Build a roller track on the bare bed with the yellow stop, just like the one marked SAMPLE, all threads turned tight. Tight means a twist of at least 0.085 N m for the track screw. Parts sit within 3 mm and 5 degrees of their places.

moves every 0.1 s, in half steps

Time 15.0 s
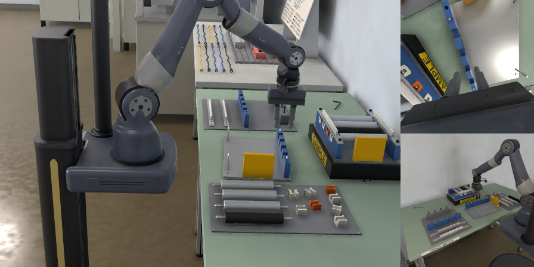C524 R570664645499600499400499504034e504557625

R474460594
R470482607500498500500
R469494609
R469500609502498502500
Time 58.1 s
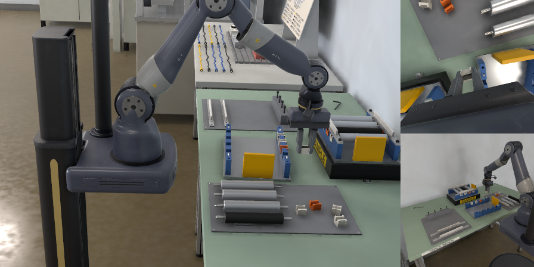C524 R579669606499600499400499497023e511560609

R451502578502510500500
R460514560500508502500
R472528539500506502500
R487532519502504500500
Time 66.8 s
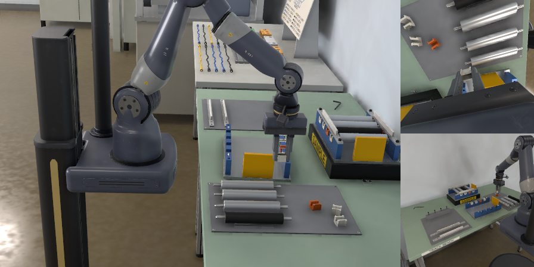C524 R560666587500600499400500497022e497553602

R457498599
R455498599500502502500
R456500597500504502500
R456500597502504500500
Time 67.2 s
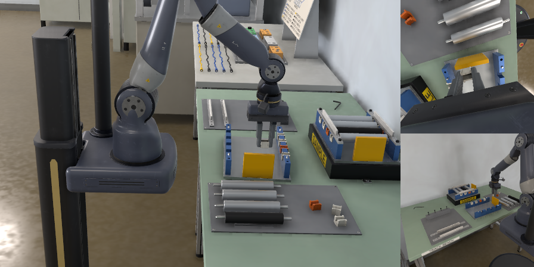C524 R550666609499600499400499499022e490549610

R456498595
R456498597502502500500
R457500599
R456500597502504502500
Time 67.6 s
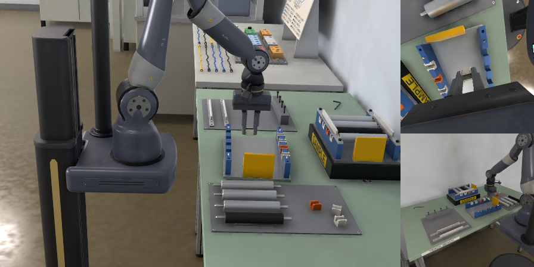C524 R541666630500600499400500500022e483548617

R456500597
R458500597
R461504590500502500500
R465512577
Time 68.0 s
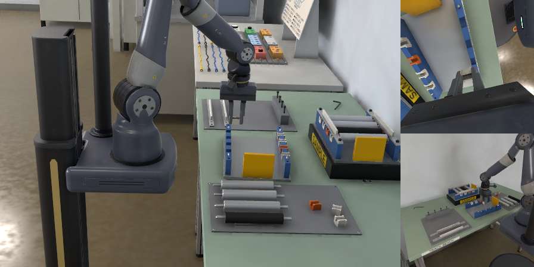C524 R532667650500600498400500502022e481548623

R475526555502502502500
R488538533
R495538515
R499530504
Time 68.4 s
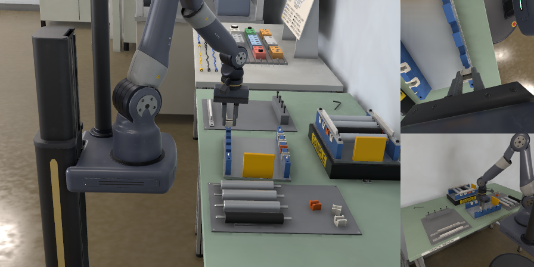C524 R529673659499600499400499503022e485550629

R500516498
hold
hold
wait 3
R502500498
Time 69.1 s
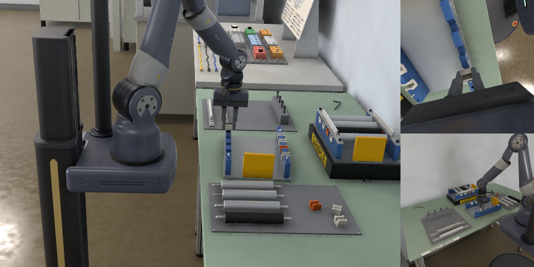C524 R529676659499600499400499503022e486550630

hold
hold
hold
R500506498
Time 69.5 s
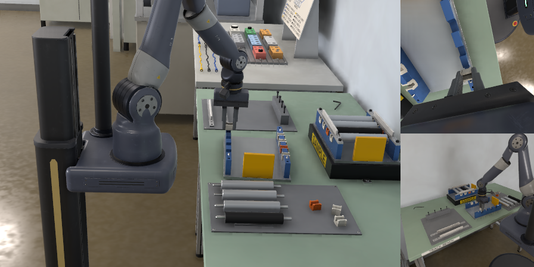C524 R529676659499600499400499503022e487551630

R498512498500502500500
R498514498
R500514498
R500516498
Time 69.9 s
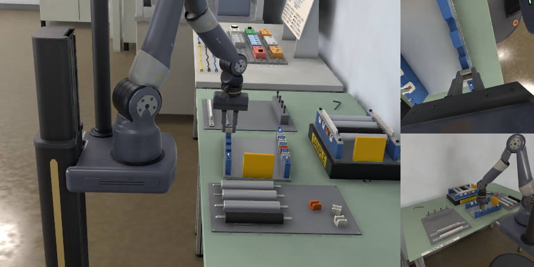C524 R529679659499600499400499504022e489552631

R500520498
R500518498
R500516498
hold
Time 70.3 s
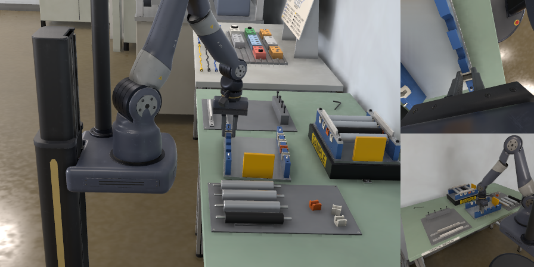C524 R529683659499600499400499504022e491553633

hold
R500504498500500500510
R500504498500500500508
hold
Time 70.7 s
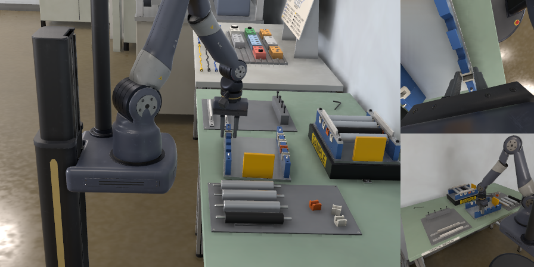C524 R529683659499600499400499504030e492553633

hold
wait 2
R498484498
R500466498
R505444491
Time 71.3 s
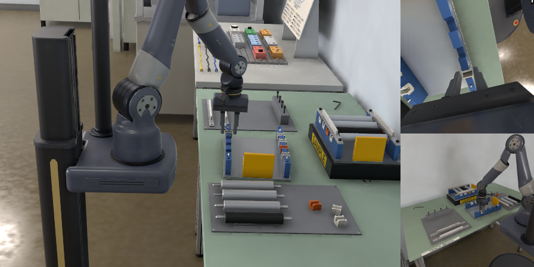C524 R529678659499600499400499504030e489552632

R511432482500502500500
R527442459500504500500
R543464433500504500500
R556484417500506500500
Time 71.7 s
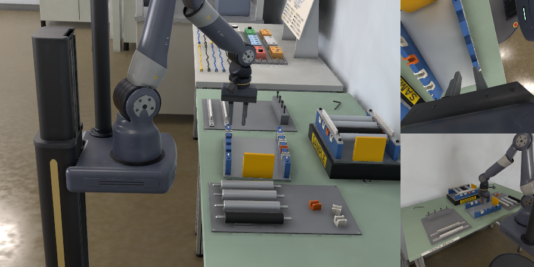C524 R536668648499600500400499507030e483548624

R563494408500508500500
R564500403498508500500
R564502403498508498500
R564502405498508498500
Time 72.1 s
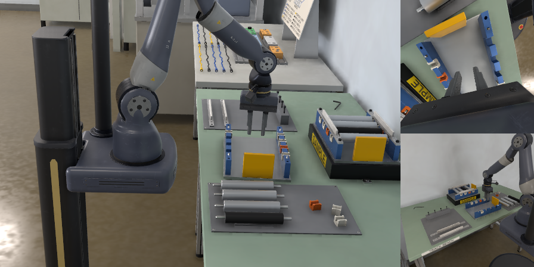C524 R550668628499600500401499513030e490550618

R564500403498508500500
R564500403500508500500
R564500405500506498500
R564502403498506498500
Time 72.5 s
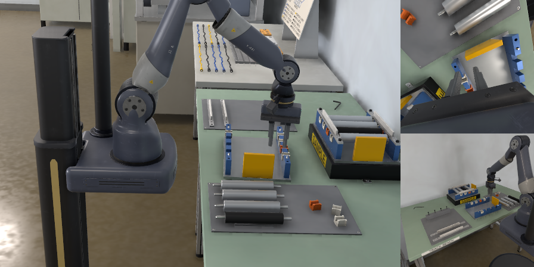C524 R563668608499600500402499519030e499553611

R564502403498508500500
R564500405500508500500
R562500406500508498500
R562500406498508498500
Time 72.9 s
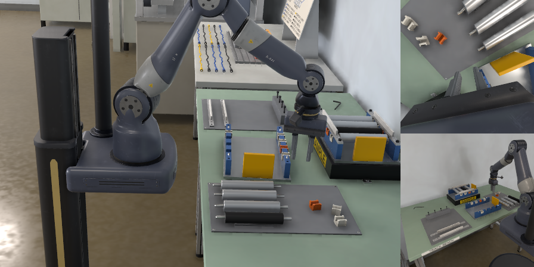C524 R577668587499600500403499525030e509559602

R564500405498508500500
R564500405500508500500
R560504406500508498500
R553516420498506498500
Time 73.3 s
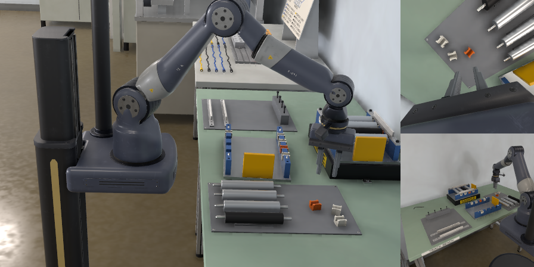C524 R591668567499600500405499530030e519569592

R543530435498506498500
R529546456
R517552473
R506546489
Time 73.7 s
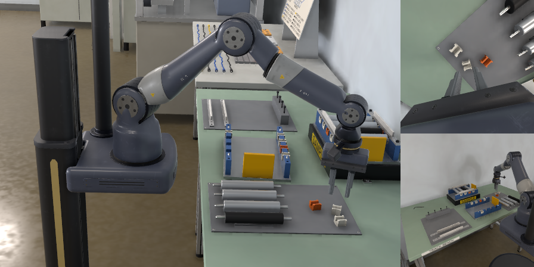C524 R597679559499600500405499532030e527580585

R502534498
R498518500
hold
R498498500
hold
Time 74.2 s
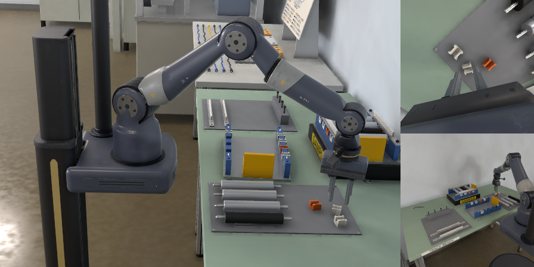C524 R597682558499600500405499532030e528582585

hold
hold
R496498501
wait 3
R498508502500502500500
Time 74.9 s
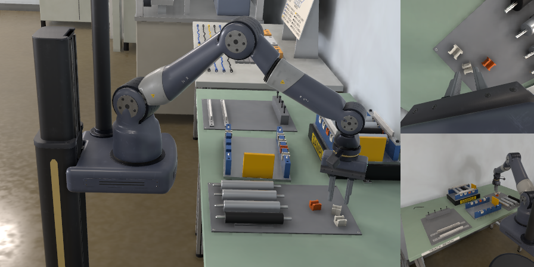C524 R597682559499600500405499532030e528582585

R496518503
R496530501
R498536500
R498532500
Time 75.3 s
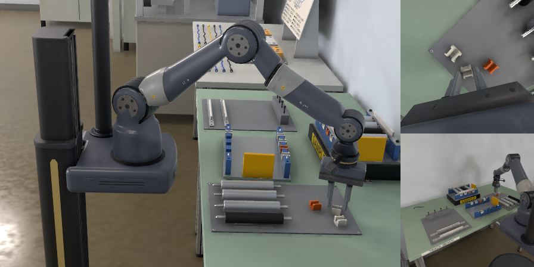C524 R597688559499600500406499533030e530584584

R498520500
R498508500
hold
hold
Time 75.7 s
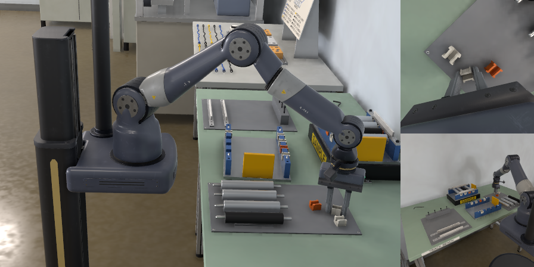C524 R597691559499600500406499533030e531586584

R498498500500500500470
hold
hold
hold
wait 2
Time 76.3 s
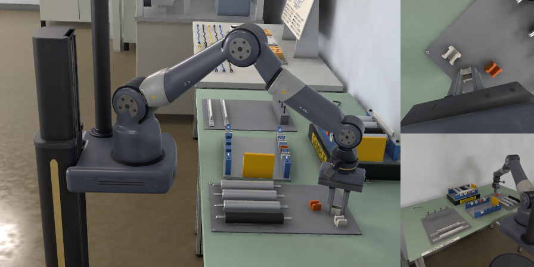C524 R597691559499600500406499533022e531586584

R498486500
R498470500
R496444503
R491422508
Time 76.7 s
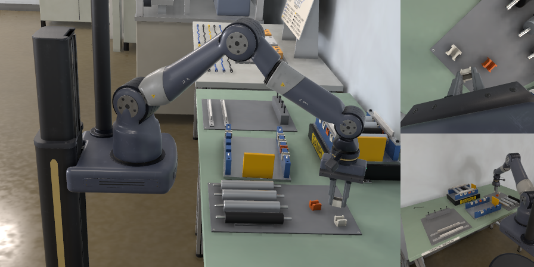C524 R596683559499600500406500533022e529583585

R480414522500498500500
R469418540500496500500
R452436561500494500500
R440460574500492502500
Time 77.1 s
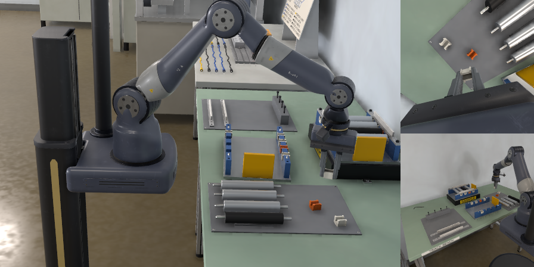C524 R588668569500600499404500530022e520570591

R433480581502492502500
R433492583502492500500
R432498585500492500500
R432500585500492502500
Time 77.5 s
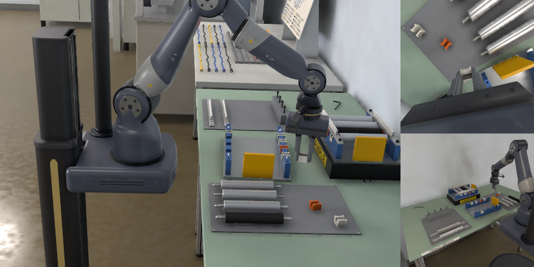C524 R574666588500600499403500524022e508559600

R433500583500492502500
R433498583502492500500
R432498585502492500500
R432498583500492500500
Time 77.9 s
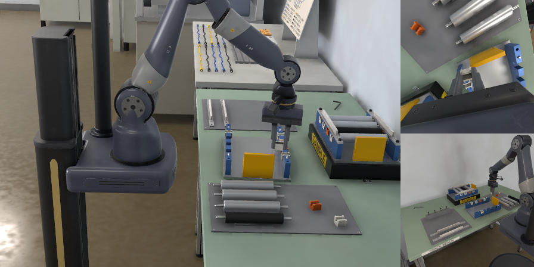C524 R560666606500600499402500518022e498553608

R432500585500492502500
R432500585502492502500
R433498583502492500500
R433498583500492500500
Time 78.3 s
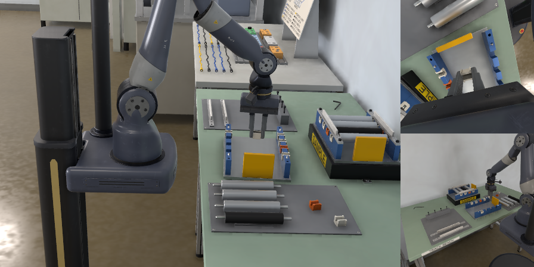C524 R546666624500600499401500512022e487549614

R434498585500492502500
R433500583502492502500
R438506576502492502500
R445512569502494500500
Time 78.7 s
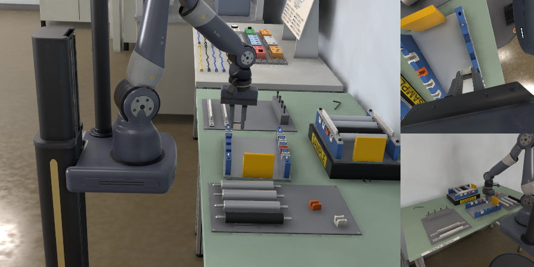C524 R532667641499600499400500506022e480547619

R462526549502496500500
R479536528
R492538512500498502500
R496530503
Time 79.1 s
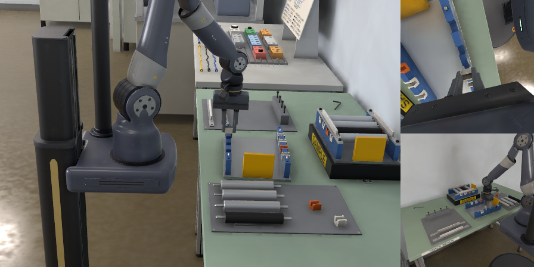C524 R528674647499600499400499504022e482548623

R500516498
R500504498
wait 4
R502500498
hold
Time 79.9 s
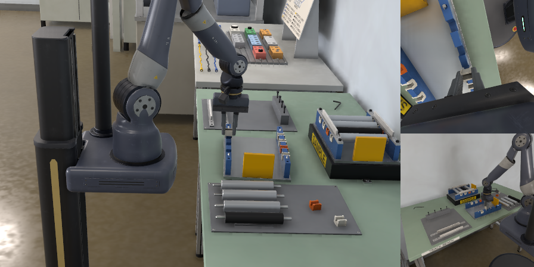C524 R528676647499600499400499504022e484549624

hold
hold
R500506498
R500512498
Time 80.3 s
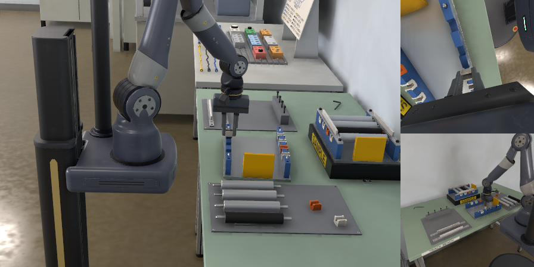C524 R528677647499600499400499504022e485549624

R500514498
R500514498
R500518500
R500520498
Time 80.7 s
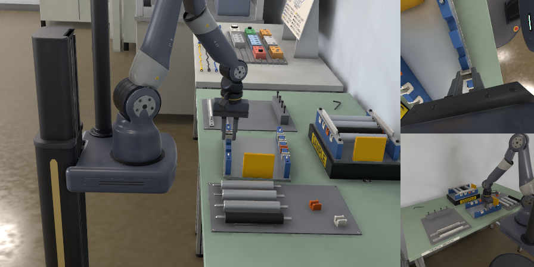C524 R528680647499600499400499504022e488550626

R500518498
R500514498
R500508498
hold
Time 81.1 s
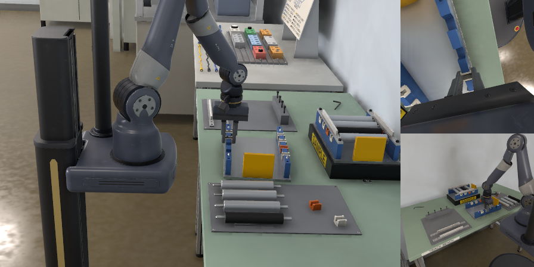C524 R528683647499600499400499504022e490551627

hold
R500504498500502500510
R500504498500502500508
R500500498500500500500
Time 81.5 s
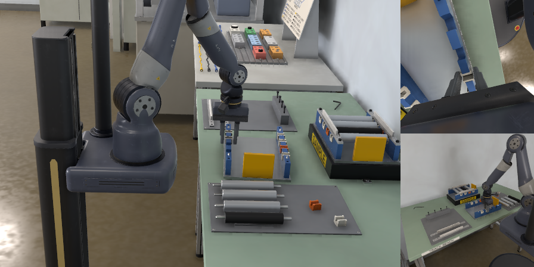C524 R528683647499600499400499504030e491552627

hold
hold
R498500500
hold
hold
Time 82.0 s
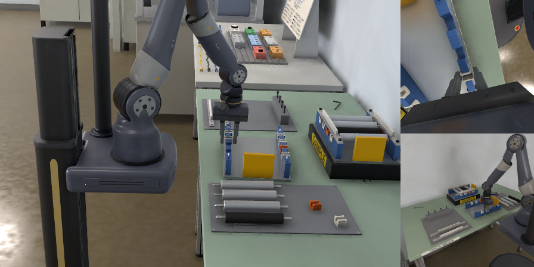C524 R528683647499600499400499504030e491552627

hold
R500486498
R500472498
R503450493
R510434486500498500500
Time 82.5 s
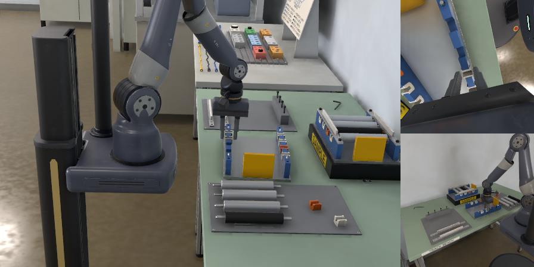C524 R528677646499600499400499504030e486549625

R522440466500496500500
R535458443500494500500
R550480426500494500500
R558494415500492500500
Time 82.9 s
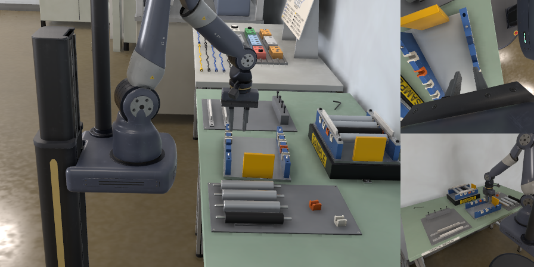C524 R536668636499600500400499500030e481547618

R561500408500492500500
R561500408498492500500
R561502408498490500500
R561502410498490498500
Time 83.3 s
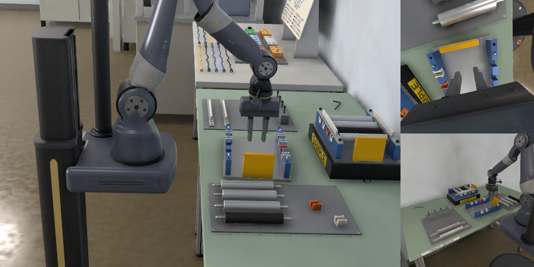C524 R549668617499600500400499494030e490550613

R559500410500492498500
R561500408500492500500
R559502408498490500500
R561502410498490498500
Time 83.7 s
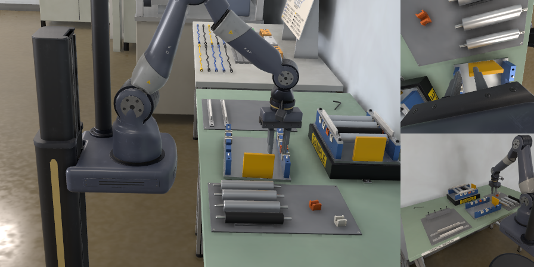C524 R561668597499600500401499487030e499554605

R559500410498492498500
R559500410500492500500
R559502410500492500500
R558506413500492498500
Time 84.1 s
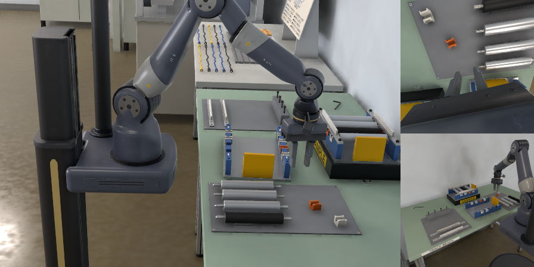C524 R575668578498600501402499481030e509561596

R548518428498492498500
R535534445
R522546466500496500500
R513552479
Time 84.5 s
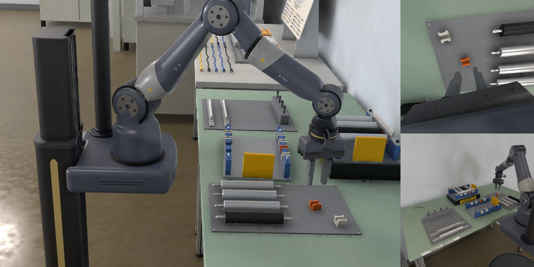C524 R583675565498600501403499477030e518569589

R506544491
R501530496
R498514500
hold
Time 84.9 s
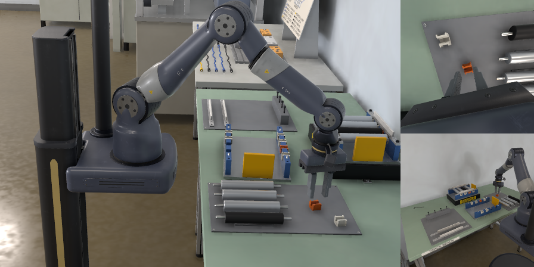C524 R584682564499600501403499476030e521573587

hold
hold
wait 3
R496498501
hold
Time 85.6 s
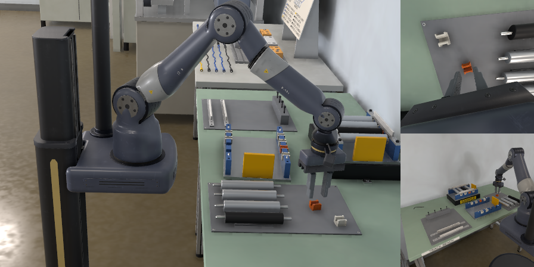C524 R584682564499600501403499476030e521573588

hold
hold
R498508500
R498518500
R500530500
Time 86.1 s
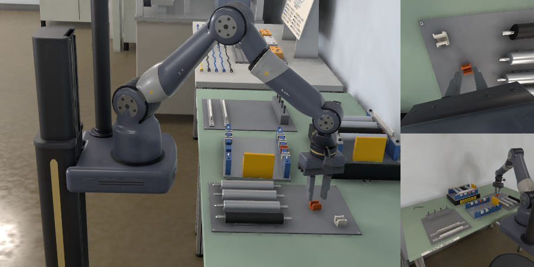C524 R584685564499600501403499476030e522573587

R500536500
R498532500
R498522500
R498510500
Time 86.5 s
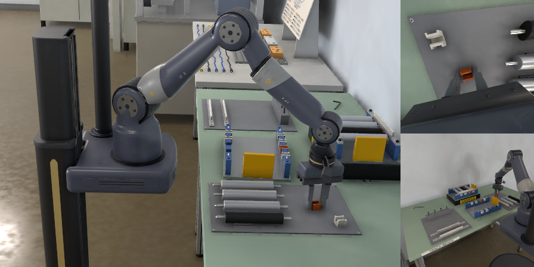C524 R584691564499600501403499476030e525577586

hold
hold
R498498500500500498470
hold
hold
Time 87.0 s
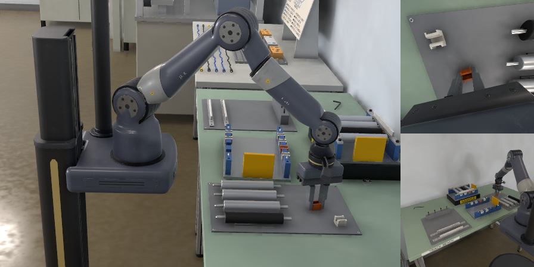C524 R584691564499600500403500476023e525577586

hold
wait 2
R498486498
R498470500
R496444503
